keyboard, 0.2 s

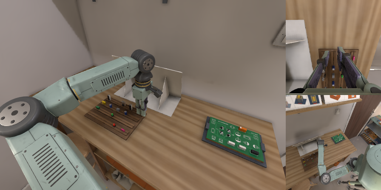R 1 428 427, 1 100 0, -51 1 -86, 24. Base. Camera 540, 0 62 78, 100 0 0

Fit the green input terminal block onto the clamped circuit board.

> a46 w14
